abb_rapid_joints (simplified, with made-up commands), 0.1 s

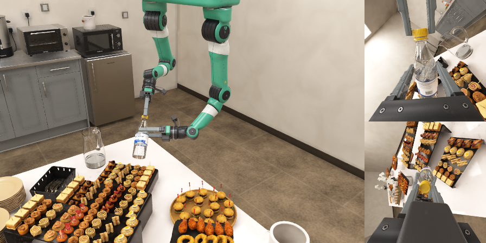R joints -25 -37 134 17 -47 61, 222 -42 337, 61 51 -61, -37 -50 -78, 33. L joints -9 -15 68 125 -51 -12, 279 0 280, 66 -75 -2, -46 -39 -79, 59. Torso joints 508. Base. Camera 1088 1044 994, -65 -62 -45, -69 72 1
T_ROB_R: MoveAbsJ [-24.5,-36.9,133.5,16.8,-46.6,60.7], v10, fine, tool0;
T_ROB_R: g_MoveTo 33.0;
T_ROB_L: MoveAbsJ [-8.9,-15.4,68.4,125.3,-51.1,-11.9], v10, fine, tool0;
T_ROB_L: g_MoveTo 58.6;
Set_torso [508.5];
Set_base [0.0,0.0,0.0];

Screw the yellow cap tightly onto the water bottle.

T_ROB_R: MoveAbsJ [-24.6,-36.9,133.3,16.9,-46.3,60.6], v10, fine, tool0;
T_ROB_R: g_MoveTo 0.0;
T_ROB_L: MoveAbsJ [-8.9,-15.5,68.8,125.1,-51.0,-11.6], v20, fine, tool0;
T_ROB_L: g_MoveTo 54.8;
